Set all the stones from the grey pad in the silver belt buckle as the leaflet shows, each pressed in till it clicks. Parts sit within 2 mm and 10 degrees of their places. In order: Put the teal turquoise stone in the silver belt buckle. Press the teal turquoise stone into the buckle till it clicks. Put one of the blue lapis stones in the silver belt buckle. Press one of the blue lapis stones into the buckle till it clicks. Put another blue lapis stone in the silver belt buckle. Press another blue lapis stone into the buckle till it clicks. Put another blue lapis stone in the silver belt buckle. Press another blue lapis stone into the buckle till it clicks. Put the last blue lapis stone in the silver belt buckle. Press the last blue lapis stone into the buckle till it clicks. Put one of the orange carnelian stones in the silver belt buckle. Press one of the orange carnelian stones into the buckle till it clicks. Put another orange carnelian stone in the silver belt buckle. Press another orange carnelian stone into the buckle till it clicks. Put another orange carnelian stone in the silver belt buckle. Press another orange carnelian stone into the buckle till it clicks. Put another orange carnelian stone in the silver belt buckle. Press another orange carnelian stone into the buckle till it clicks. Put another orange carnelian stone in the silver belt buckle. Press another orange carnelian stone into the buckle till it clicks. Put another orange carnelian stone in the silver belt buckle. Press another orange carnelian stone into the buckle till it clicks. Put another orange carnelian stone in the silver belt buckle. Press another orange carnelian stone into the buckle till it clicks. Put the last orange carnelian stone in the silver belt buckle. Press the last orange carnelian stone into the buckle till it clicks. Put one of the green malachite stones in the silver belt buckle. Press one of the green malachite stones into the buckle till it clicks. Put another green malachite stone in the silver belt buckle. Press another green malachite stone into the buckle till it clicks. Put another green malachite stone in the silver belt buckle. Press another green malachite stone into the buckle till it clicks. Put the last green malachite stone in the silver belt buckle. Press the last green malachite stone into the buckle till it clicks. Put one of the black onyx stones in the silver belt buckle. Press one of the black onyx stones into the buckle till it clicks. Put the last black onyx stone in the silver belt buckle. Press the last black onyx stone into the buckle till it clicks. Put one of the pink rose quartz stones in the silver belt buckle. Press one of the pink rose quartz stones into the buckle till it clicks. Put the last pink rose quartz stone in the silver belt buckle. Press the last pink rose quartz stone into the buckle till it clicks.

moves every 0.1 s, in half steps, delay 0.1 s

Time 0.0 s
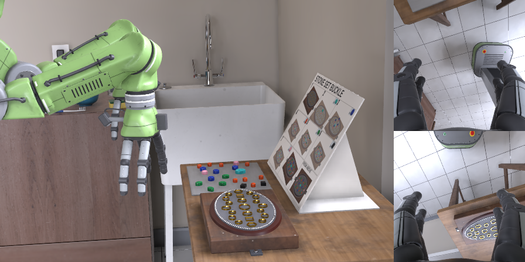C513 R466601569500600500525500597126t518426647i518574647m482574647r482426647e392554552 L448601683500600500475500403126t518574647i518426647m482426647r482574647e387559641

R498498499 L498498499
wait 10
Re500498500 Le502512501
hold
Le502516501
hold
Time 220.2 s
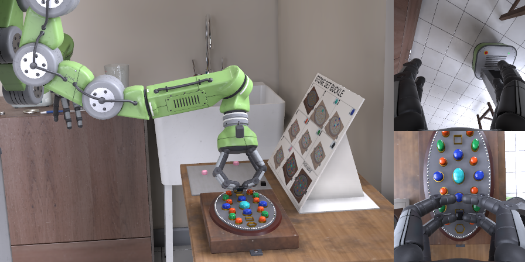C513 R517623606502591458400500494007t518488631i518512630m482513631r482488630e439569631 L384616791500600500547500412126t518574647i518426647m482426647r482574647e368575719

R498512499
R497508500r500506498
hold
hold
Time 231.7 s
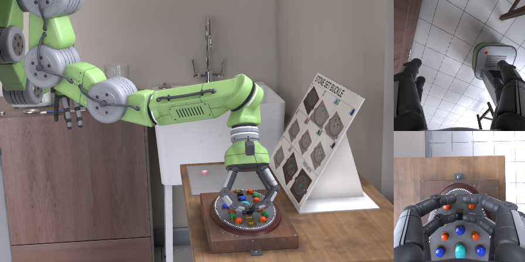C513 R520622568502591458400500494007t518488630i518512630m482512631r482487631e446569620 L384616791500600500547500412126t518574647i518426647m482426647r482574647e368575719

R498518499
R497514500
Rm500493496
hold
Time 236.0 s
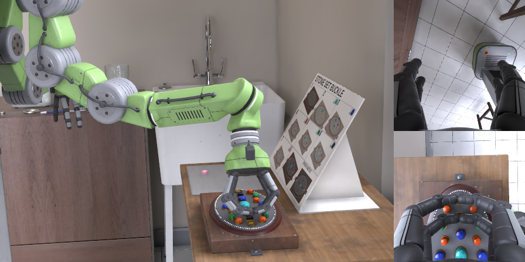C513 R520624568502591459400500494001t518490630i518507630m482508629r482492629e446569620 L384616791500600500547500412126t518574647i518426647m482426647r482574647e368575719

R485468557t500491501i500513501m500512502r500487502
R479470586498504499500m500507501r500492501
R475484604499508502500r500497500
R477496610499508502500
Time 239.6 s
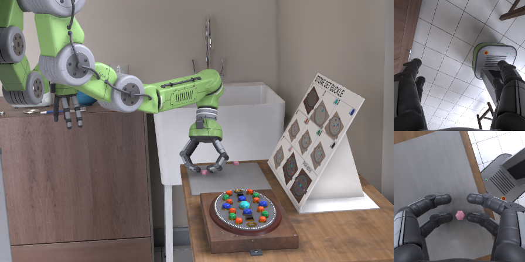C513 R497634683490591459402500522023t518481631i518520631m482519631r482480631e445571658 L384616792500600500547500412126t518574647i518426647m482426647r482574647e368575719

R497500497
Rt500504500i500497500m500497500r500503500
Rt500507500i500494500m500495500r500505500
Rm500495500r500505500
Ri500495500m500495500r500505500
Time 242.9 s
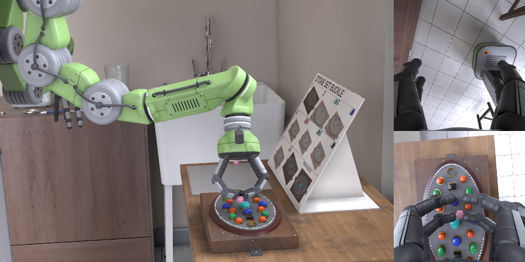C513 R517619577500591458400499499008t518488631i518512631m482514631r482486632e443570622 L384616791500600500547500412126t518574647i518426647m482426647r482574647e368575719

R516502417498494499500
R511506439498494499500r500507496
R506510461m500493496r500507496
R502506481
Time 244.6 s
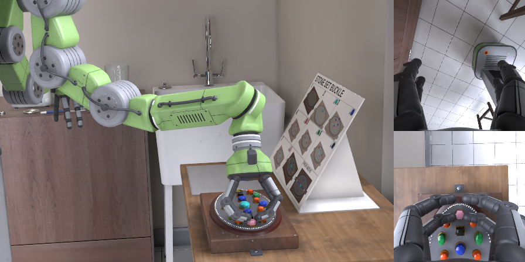C513 R520625561503591458400500494008t518488631i518512631m482514631r482486631e447570617 L384616791500600500547500412126t518574647i518426647m482426647r482574647e368575719

hold
Rt500496500i500504500m500493495r500507494
Rt500492500i500508500m500498495r500502495
Rm500499495r500501495
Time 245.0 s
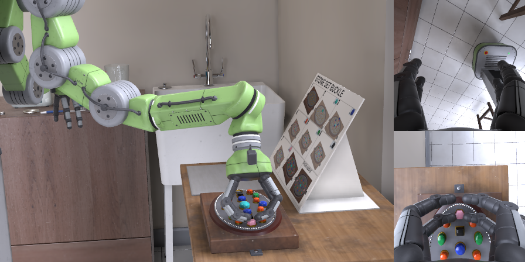C513 R520625561502591458400500494012t518486631i518514631m482514631r482486630e447570617 L384616791500600500547500412126t518574647i518426647m482426647r482574647e368575719

Rm500500497r500500497
Rm500501499r500500498
Rm500502500r500499500
Rm500504502r500497501
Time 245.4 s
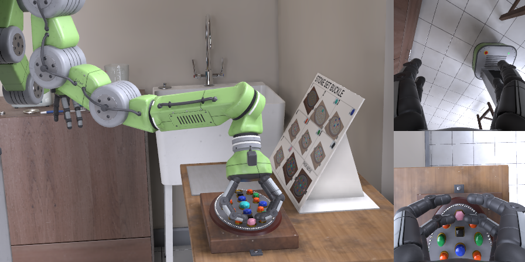C513 R520625561502591458400500494023t518480631i518520631m482515627r482485627e447570617 L384616791500600500547500412126t518574647i518426647m482426647r482574647e368575719

Rm500505503r500495503
Rr500496503
R498492499
R497488500
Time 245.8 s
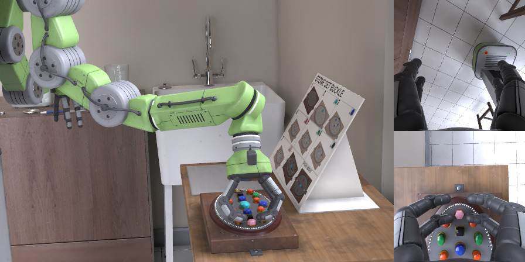C513 R520625561502591458400500494024t518480631i518520631m482519630r482481630e447570617 L384616791500600500547500412126t518574647i518426647m482426647r482574647e368575719

R497484500r500499501
R497486500
hold
R498496499
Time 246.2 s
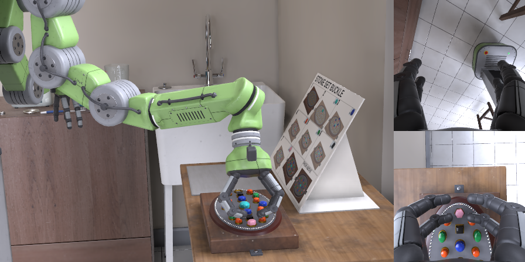C513 R520622561503591458400500494024t518480631i518520631m482520630r482480631e447570617 L384616791500600500547500412126t518574647i518426647m482426647r482574647e368575719

hold
hold
R497498497t500504500i500496500m500497501r500504500
R498498496t500505500i500495500m500495501r500505500
R498500496t500505500i500495500m500495500r500505500
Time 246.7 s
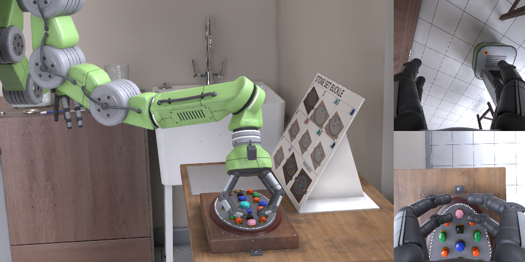C513 R520622560502591458400500494018t518483631i518517631m482518631r482483631e448569617 L384616791500600500547500412126t518574647i518426647m482426647r482574647e368575719

Rt500503500i500495500m500494500r500505500
Rt500503500i500495500m500494500r500505500
R497500500t500503500i500495500m500495500r500505500
Rt500503500i500495500m500494500r500505500
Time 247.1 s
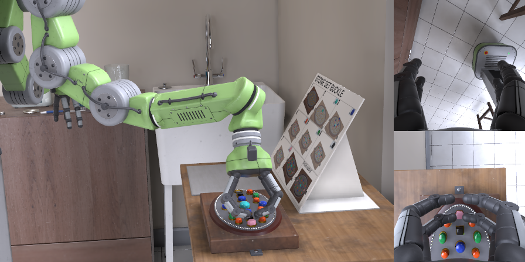C513 R520622560502591458400500494008t518487631i518512631m482511631r482489631e448570617 L384616791500600500547500412126t518574647i518426647m482426647r482574647e368575719

R497502500t500504500i500495500m500494500r500505500
R498508499t500504500i500495500m500495500r500505500
R498518496t500504500i500495500r500504500
R498526493t500505500
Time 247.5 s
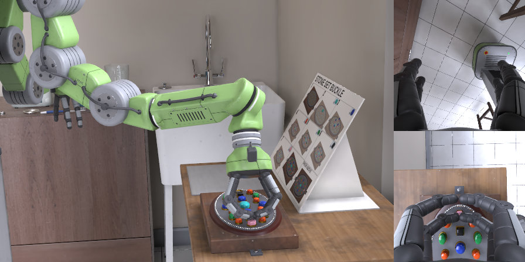C513 R520623560503591458400501494000t518492631i518506631m482507631r482493631e448570617 L384616791500600500547500412126t518574647i518426647m482426647r482574647e368575719

R496534492t500501499i500497498m500496499r500503499
R498534493t500503497i500494496m500493497r500506497
Rt500501498i500496497m500494500r500505500
Ri500496498
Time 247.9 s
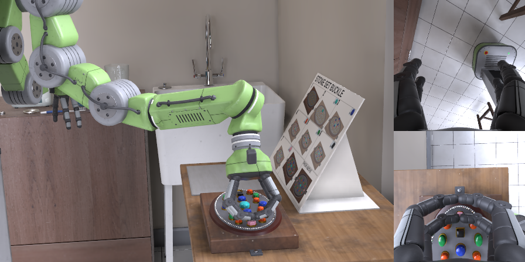C513 R520624560504591458400501494000t518493630i518505631m482507628r482493628e448570616 L383617792500600500547500412126t518574647i518426647m482426647r482574647e368575719

R497528495m500495501r500504501
R497526495i500497498
R496512499t500499499i500501499m500499502r500500502
R497496507t500493500i500509500m500507503r500493503
R498480532497498503500t500489501i500514500m500512502r500488502
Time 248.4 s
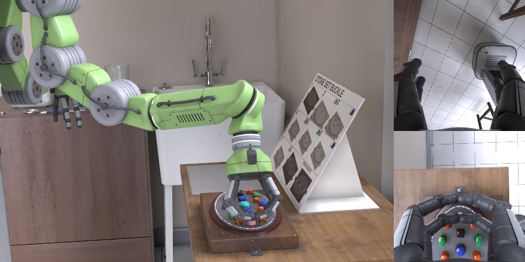C513 R520624560503591459400501494000t518491630i518506630m482506629r482493629e448570616 L384616792500600500547500412126t518574647i518426647m482426647r482574647e368575719

R499468561499492502500m500513502r500487502
R499472590498488499500t500495500r500492500
R498486607500484500500m500503500r500497500
R499496612500484500500
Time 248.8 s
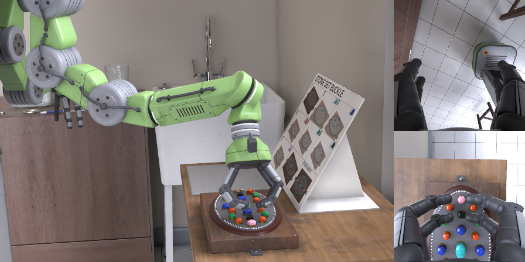C513 R521619573505591458401500488021t518481631i518519630m482519631r482481631e443571623 L384616791500600500547500412126t518574647i518426647m482426647r482574647e368575719

R502500612500482500500
R502502612502482501500
R503502611502482501500
R502500612502484501500
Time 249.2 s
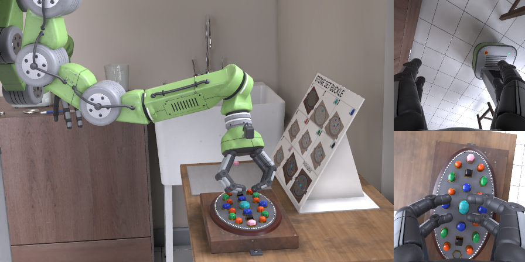C513 R521619597510590459403500476022t518481631i518519630m482519630r482481630e438572629 L384616791500600500547500412126t518574647i518426647m482426647r482574647e368575719

R500500614502484501500
R502498612500482500500
R502498612501482498500
R502498612503482500500
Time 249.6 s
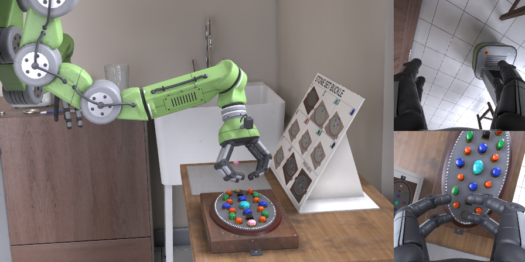C513 R522619620515590459407499464022t518481631i518519630m482519630r482481630e437572635 L384616791500600500547500412126t518574647i518426647m482426647r482574647e368575719

R502500612503482500500
R502500612502482501500
R502500612502482501500
R502498612503482500500
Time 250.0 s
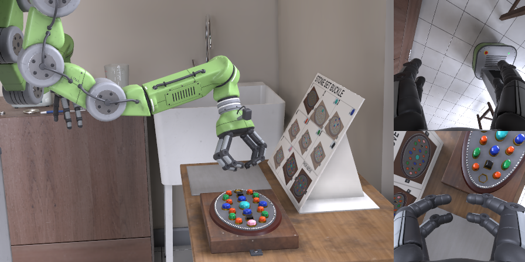C513 R523619643520590462412499452022t518481631i518519630m482519630r482481630e439571641 L384616791500600500547500412126t518574647i518426647m482426647r482574647e368575719

R502500612503482500500
R502500612502482501500
R502500612502482501500
R503500611503482500500
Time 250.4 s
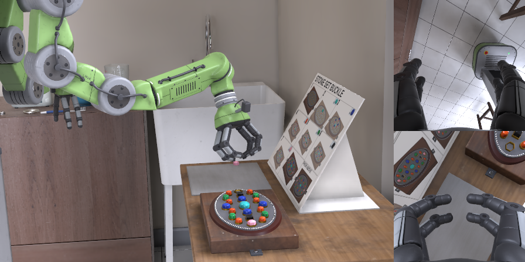C513 R524619667524590465419499442022t518481631i518519630m482519630r482481630e444569650 L384616791500600500547500412126t518574647i518426647m482426647r482574647e368575719

R502502612503482500500
R500508611501482498500
R501516607501482498500
R502530592503482500500
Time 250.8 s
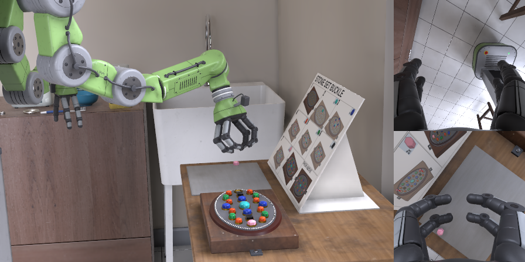C513 R524621690529590468427499432022t518481631i518519630m482519630r482481630e449566661 L384616792500600500547500412126t518574647i518426647m482426647r482574647e368575719

R502540571503484500500
R500542541503486500500
R500536518503488500500
R500522503
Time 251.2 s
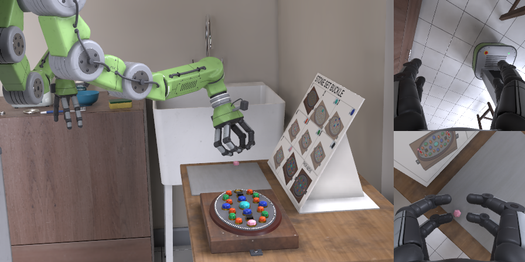C513 R525629704531590471434499425022t518481631i518519630m482519630r482481630e451565667 L384616792500600500547500412126t518574647i518426647m482426647r482574647e368575719

hold
hold
hold
hold
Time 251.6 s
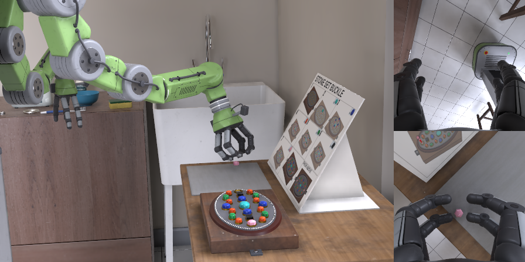C513 R525631704532591472436499423022t518481631i518519630m482519630r482481630e450566667 L384616792500600500547500412126t518574647i518426647m482426647r482574647e368575719

hold
R501498496
hold
hold
hold
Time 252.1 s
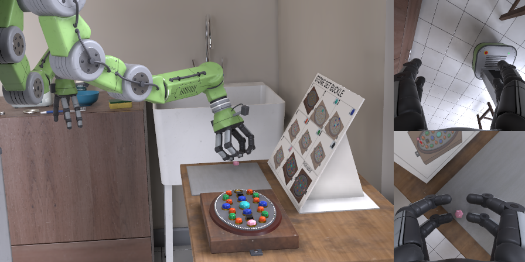C513 R525631704532591473436500423022t518481631i518519630m482519630r482481630e450566667 L384616792500600500547500412126t518574647i518426647m482426647r482574647e368575719

R498504499
R500512500
R500516500
R498516499
hold
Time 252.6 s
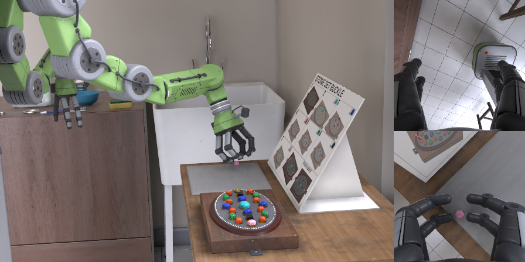C513 R525633704532591472436499423022t518481631i518519630m482519630r482481630e451566667 L384616792500600500547500412126t518574647i518426647m482426647r482574647e368575719

hold
hold
Rt500506500i500495500m500495500r500505500
R500500497
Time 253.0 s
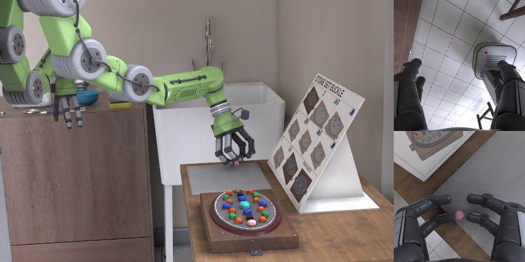C513 R525634704532591473436500423020t518482631i518518630m482518630r482481631e451567667 L384616792500600500547500412126t518574647i518426647m482426647r482574647e368575719

Rt500505500i500495500m500495500r500505500
Rt500500499i500498499m500498499r500502499
Rt500502498i500495497m500495497r500505497
Ri500496498
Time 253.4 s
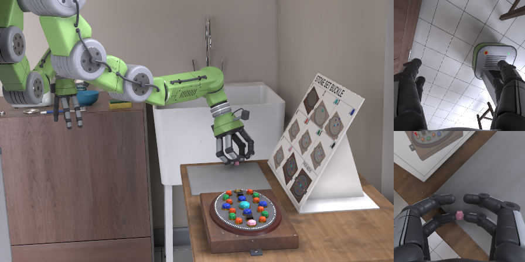C513 R525634704532591473436500423010t518487630i518513629m482514630r482486630e451566667 L384616792500600500547500412126t518574647i518426647m482426647r482574647e368575719

hold
Ri500498499m500495498r500505498
Rt500501500i500498499m500494498r500506498
Rt500502499i500497499m500493497r500507497
R500494497t500502499i500497499r500508497
R498486496t500502499i500497499m500492496r500509496
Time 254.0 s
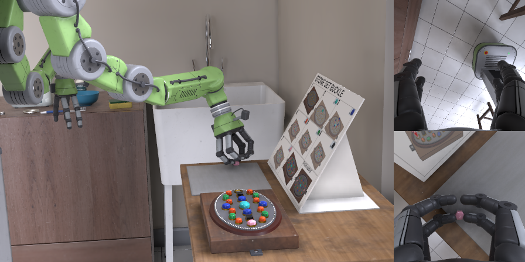C513 R525634704532591473436500423002t518490628i518508627m482514630r482486630e451566667 L384616792500600500547500412126t518574647i518426647m482426647r482574647e368575719

R498472490500504500500t500502499i500497498m500491495r500509495
R498456480500508500500t500497503i500505504m500498501r500502501
R497446459500514500500t500497503i500506504r500502500
R494446431500520500500r500503500
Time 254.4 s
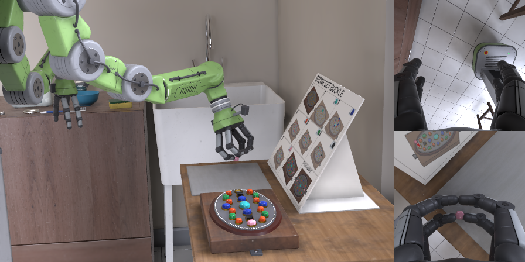C513 R525627702531591472433500426003t518489629i518508629m482514631r482486631e450566664 L384616792500600500547500412126t518574647i518426647m482426647r482574647e368575719

R492458408500524500500m500497499
R492472396500526500500m500497499
R492486393499526502500r500503499
R491492390497526500500m500496498
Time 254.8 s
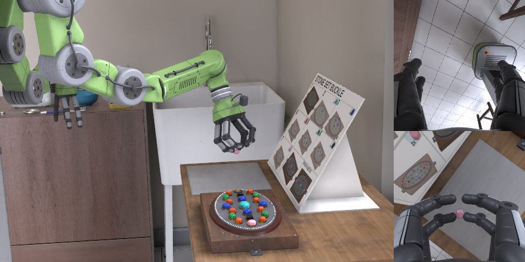C513 R523620683527591468422501438008t518488631i518512630m482514632r482486632e446568654 L384616791500600500547500412126t518574647i518426647m482426647r482574647e368575719

R491498390497528500500r500504498
R490500392497528500500
R490500392499526502500
R492500393499526502500m500495497
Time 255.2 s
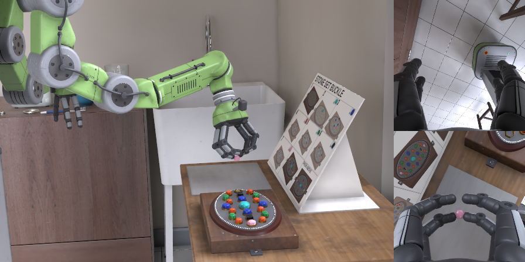C513 R521619661520591463412500453008t518488631i518512630m482514632r482486632e442570645 L384616791500600500547500412126t518574647i518426647m482426647r482574647e368575719

R492500393497526500500r500505497
R492498393497526500500
R489500393497526500500
R491498394500526500500r500506496
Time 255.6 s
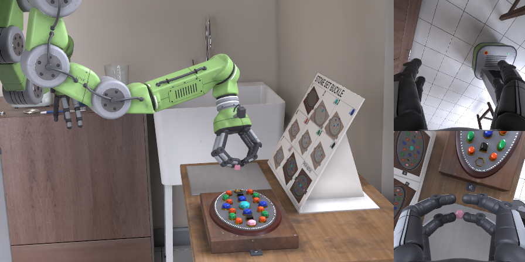C513 R520619639512591460405500470008t518488631i518512630m482514631r482486632e439571638 L384616791500600500547500412126t518574647i518426647m482426647r482574647e368575719

R491500400500526500500m500494496
R491502410498524499500e501496480
R491506428497522500500e503496484
R494510451497518500500m500493496e506500489
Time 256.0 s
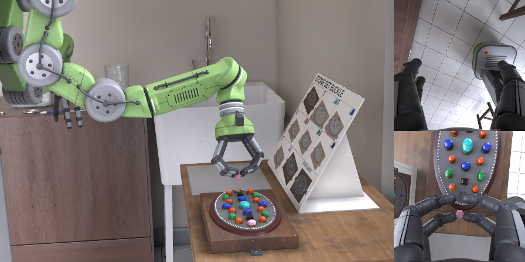C513 R518620619505591459401500487008t518488631i518512630m482514631r482486631e439571634 L384616791500600500547500412126t518574647i518426647m482426647r482574647e368575719

R496510473500512500500r500507496e505504494
R497504487e501502498
Re500500500
Rm500492496r500508496
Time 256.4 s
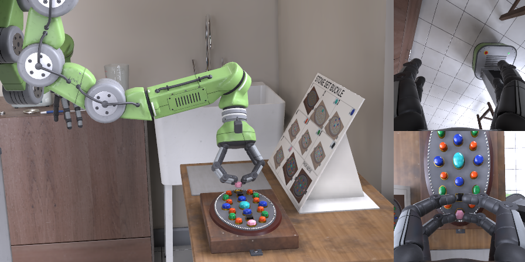C513 R517621614502591458400500495008t518488631i518512630m482514631r482486631e439571633 L384616791500600500547500412126t518574647i518426647m482426647r482574647e368575719

hold
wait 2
R499500502m500491496r500509495
hold
Rm500491495
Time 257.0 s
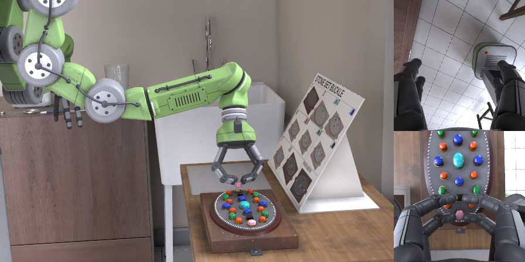C513 R517621615502591458400500495008t518488631i518512630m482514631r482486631e439571633 L384616791500600500547500412126t518574647i518426647m482426647r482574647e368575719

Rr500510495
Rm500490495
hold
R497506497
R497514497m500490494r500511494
R497516500
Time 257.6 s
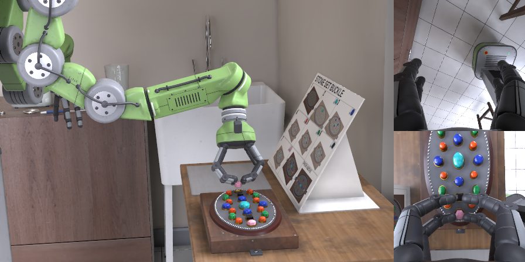C513 R517622614502591458400500495008t518488631i518512630m482514631r482486631e439572633 L384616791500600500547500412126t518574647i518426647m482426647r482574647e368575719

R497514500m500489494
R498508499
R498502499r500512494
Rm500489494
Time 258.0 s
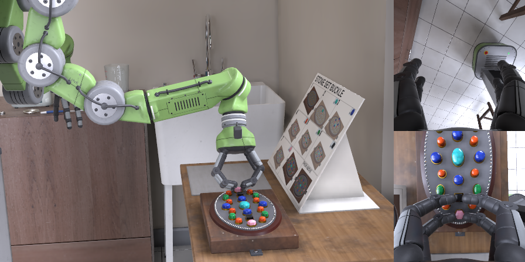C513 R517625615502591458400500495008t518488631i518512630m482514631r482486631e439572633 L384616791500600500547500412126t518574647i518426647m482426647r482574647e368575719

hold
Rt500497500i500503500m500491494r500509494
Rt500492500i500508500m500497494r500504494
Rm500498494r500503494
Rm500499495r500502495
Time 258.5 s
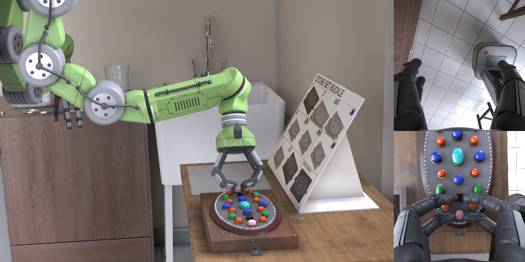C513 R517625614502591458400500495018t518483631i518517630m482514629r482486629e439573633 L384616791500600500547500412126t518574647i518426647m482426647r482574647e368575719

Rm500500498r500501497
Rm500501499r500500499
Rm500502501r500499501
R498494499r500497502
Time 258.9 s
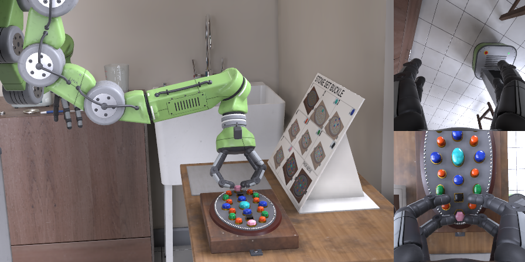C513 R517625615502591458400500495024t518480631i518520630m482515626r482486626e439572633 L384616791500600500547500412126t518574647i518426647m482426647r482574647e368575719

R498488499m500504503r500495503
R498484499m500504503r500496503
R498486499r500497502
R498492499
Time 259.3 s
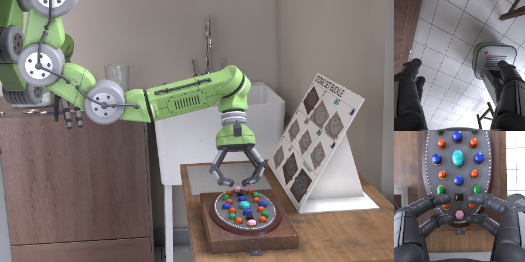C513 R517623615502591458400500494024t518480631i518520630m482519630r482481630e439572633 L384616791500600500547500412126t518574647i518426647m482426647r482574647e368575719

R498496499
hold
hold
R500500497t500504500i500497500m500498500r500502500
R501500496t500506500i500495500m500496500r500504500
